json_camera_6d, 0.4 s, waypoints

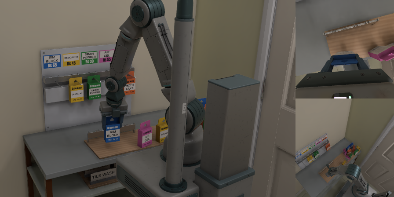R -156 117 1676, -12 82 56, 94 -9 34, 63. Base. Camera 818, 3 -94 -34
{"arm": {"position": [-0.156, 0.117, 1.676], "rotation": [-0.329, -0.565, 0.756, 0.936, -0.091, 0.339], "gripper": 0.063}, "base": [0.000, 0.000, 0.000]}

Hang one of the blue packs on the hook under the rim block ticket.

{"arm": {"position": [-0.279, 0.035, 1.692], "rotation": [-0.413, -0.553, 0.724, 0.900, -0.124, 0.418], "gripper": 0.061}, "base": [0.000, 0.000, 0.000]}
